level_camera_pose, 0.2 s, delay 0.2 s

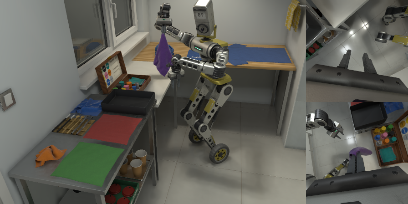R 51 504 1994, -15 87 -48, -95 0 30, 2. L 120 813 1731, -4 99 10, 91 0 42, 36. Base. Camera 959, -3 48 88, 100 5 0
R513626749485587452405500530002 L530703683496599510591500542036 B500500500

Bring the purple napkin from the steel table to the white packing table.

R513626749485587452405500530000 B500500357
